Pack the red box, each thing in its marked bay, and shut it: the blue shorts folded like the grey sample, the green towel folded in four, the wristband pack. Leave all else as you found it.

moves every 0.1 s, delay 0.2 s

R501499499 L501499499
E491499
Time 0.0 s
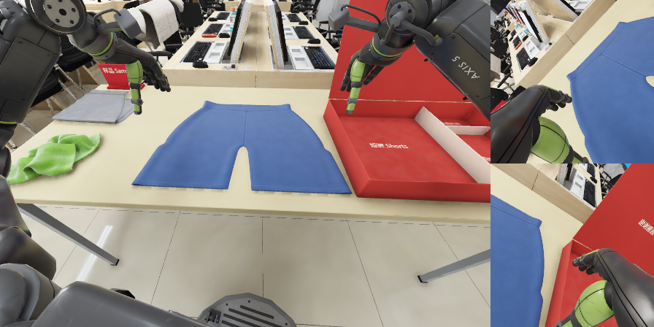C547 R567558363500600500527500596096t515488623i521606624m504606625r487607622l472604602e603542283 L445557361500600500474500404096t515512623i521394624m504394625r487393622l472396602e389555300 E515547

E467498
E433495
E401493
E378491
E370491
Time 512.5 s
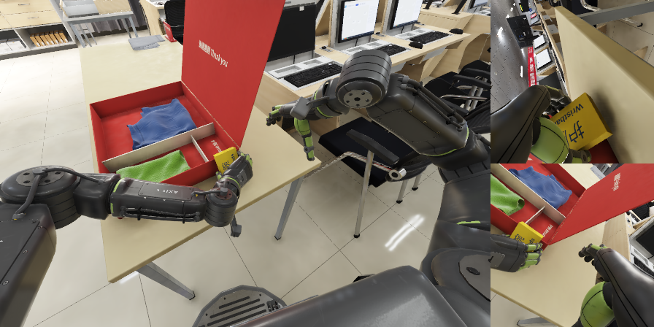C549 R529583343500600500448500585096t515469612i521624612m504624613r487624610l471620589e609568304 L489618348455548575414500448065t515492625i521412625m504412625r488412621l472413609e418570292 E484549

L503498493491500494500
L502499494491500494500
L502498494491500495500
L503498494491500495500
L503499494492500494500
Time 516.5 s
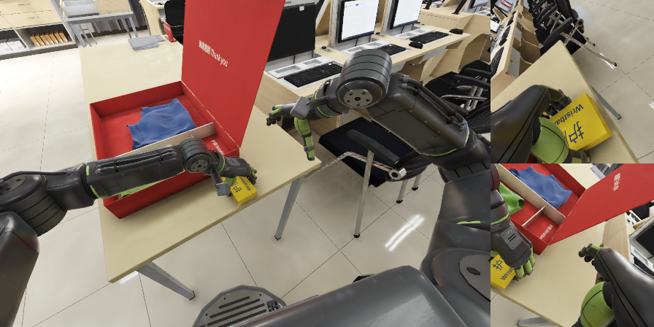C549 R530583343500600500448500585096t515469612i521624612m504624613r487624610l471620589e609568304 L497627335499600500414500448065t515492625i521412625m504412625r488412621l472413609e410570288 E484549

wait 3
L500499499499500499500
Lt500491500
Lt500494500i500503501l500501500
Lt500498500i500501500m500501500r500501500
Lt500501500i500499500m500499500r500499500l500499500
L499498498t500503500i500497500m500496500r500496500l500497500
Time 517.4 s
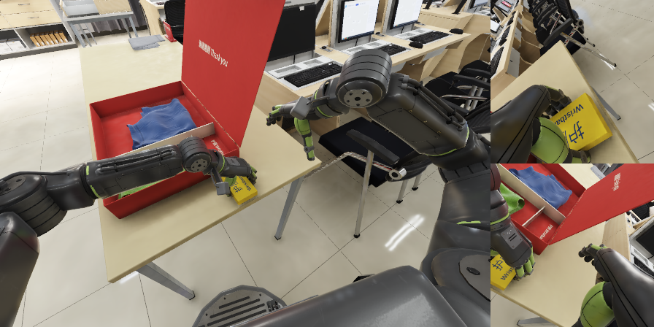C549 R530583343500600500448500585096t515469612i521624612m504624613r487624610l471620589e609568304 L497627335500600500414500448065t515493625i521412625m504412625r488412621l472413609e410571288 E484549

Lt500505500i500494500m500494500r500494500l500494499
Lt500511500i500489500m500490500r500490500l500489496
Li500492500r500492500
hold
hold
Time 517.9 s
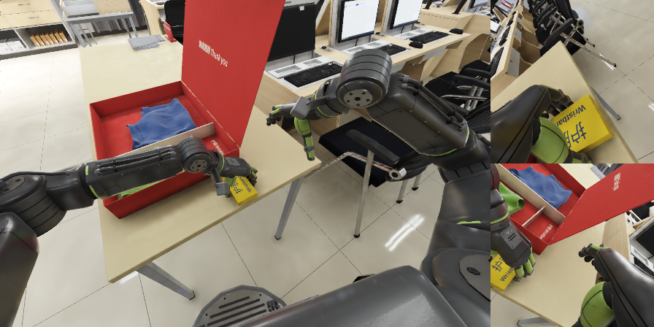C549 R530583343500600500448500585096t515469612i521624612m504624613r487624610l471620589e609568304 L497626335500600500414500448079t515500625i521405626m504405625r488405622l472406608e409571288 E484549

hold
L500494499r500499500
L500487499t500501500i500499500
L500480499
L499475499i499500500
L498472499501499499500t500499500i500501500
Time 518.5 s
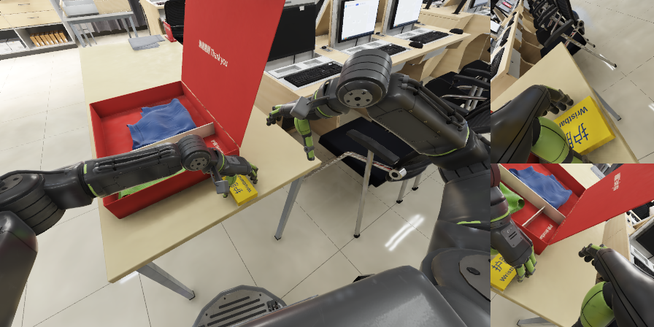C549 R530583343500600500448500585096t515469612i521624612m504624613r487624610l471620589e609568304 L497624335500600500414500448090t515506625i521400625m504401625r488400622l472401605e409569288 E484549

L495472497r500501500
L487474494501498498500t500497501i500502500m500502500
R498499498 L479475490502498498500t500498500r500502500l500501501
L473477487502498498500t500497500e473487483
R497500498 L470478485501498498500t500499499i500502500m500502500r500502500l500502501
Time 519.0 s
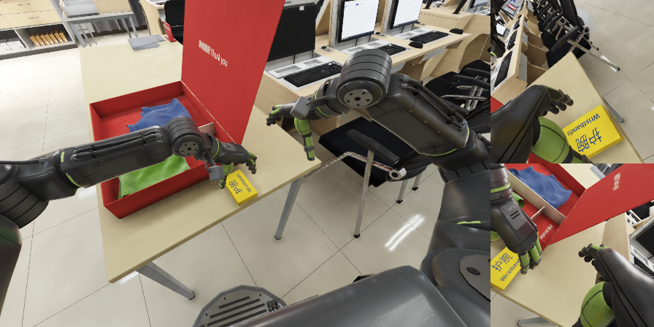C549 R529583343500600500448500585096t515469612i521624612m504624613r487624610l471620589e608568304 L495610334502600501415502447089t515505625i521401626m504401625r488400622l472401605e405563287 E484549

R498500498 L470480484501497497500
R497500497 L471482485502496497500t500499499i500502500m500503500r500503500l500502501
R495501497 L473483485502495498500t500498500
R492502497 L473484485501494498500t500493501i500504500m500503500r500503500l500502501
R490504497 L472484485501493498500t500498500i500501500m500501500
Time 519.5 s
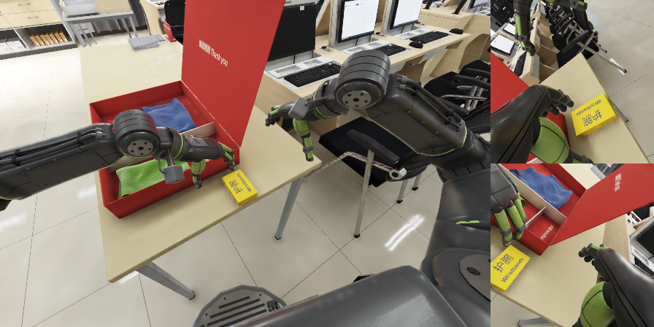C549 R529583342500600500448500585096t515469612i521624612m504624613r487624610l471620589e608568305 L480599327507600505419508442083t515503624i521404626m504404625r488403621l472403606e390558275 E484549

R488505496 L472485484502493499500t500494500i500502500m500502500r500503500l500503501
R486505496 L472486484502493499500t500501500i501500500m500501500l500502501
R484506496 L471486483501493498500t500496500i500503500m500503500r500503500l500502501e482492467
R483507495 L471487483501493498500t500501500i500499500m500501500
R482508495 L472489483502493498500t500495500i500502500m500501500r500503500l500503501
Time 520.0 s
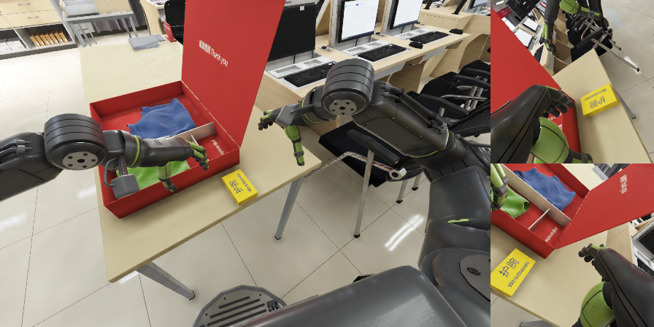C549 R523586341500600500448500585096t515469612i521624612m504624613r487624610l471620589e604571309 L466591319509599509427513433074t515497625i521407626m504407625r488407621l472406608e378556259 E484549

R482510494 L473491482502493498500t500501500i500501500
R482510494 L473490482502493498500t500496500i500503500m500502500r500503500l500502501
R480513494 L473491481502492499500t500499500i500504500m500504500
R478516493 L473492480502492499500t500499500i500501500m500501500r500503500l500502501
R476519492 L474492479502492499500t500495500i500503500m500502500
